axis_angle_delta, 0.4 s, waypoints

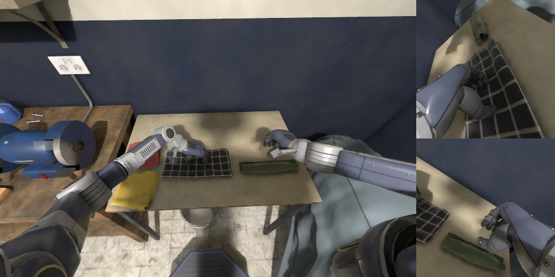R 476 -257 990, 22 13 -97, 97 0 22, 24, tips 15 27 125, 21 66 126, 4 67 125, -13 66 121, -27 69 109. L 535 26 816, 0 0 -100, -9 100 0, 54, tips 15 -12 124, 21 -81 125, 4 -81 125, -13 -81 122, -27 -84 109. Base. Head -3 50. Camera 110 -5 1504, 64 -3 -77, -5 -100 0

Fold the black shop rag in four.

right position: 0.0 0.0 0.0; gripper: 2.4; thumb: 0.0 0.0 -0.1; index: 0.0 0.1 0.0; middle: 0.0 0.1 0.0; little: 0.0 0.0 0.0
left position: 0.0 0.0 -0.3; rotation: 0.97 0.23 -0.12 0.1; gripper: 4.2; thumb: 0.0 -0.7 0.0; index: 0.0 0.5 0.0; middle: 0.0 0.5 0.0; ring: 0.0 0.5 0.0; little: 0.0 0.5 0.0
base: 0.0 0.0 0.0
